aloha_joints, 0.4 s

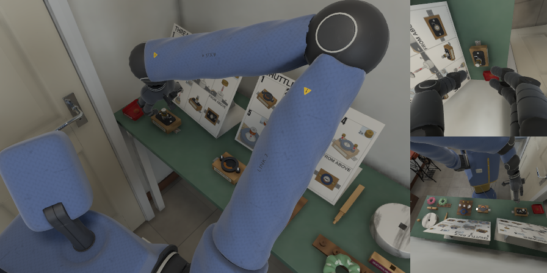R joints 143 15 -106 125 -51 12 59, 586 163 202, 39 30 -87, -81 56 -18, 50, tips 0 -37 177, 15 35 178, -15 35 179. Torso joints 455. Base. Camera -47 -351 930, 57 32 -76, 42 -90 -6
[2.490, 0.268, -1.848, 2.177, -0.894, 0.201, 1.028, 0.33, 0.000, -0.037, 0.177, 0.015, 0.035, 0.178, -0.015, 0.035, 0.179, 0.455, 0.000, 0.000, 0.000]

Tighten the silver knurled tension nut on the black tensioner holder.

done
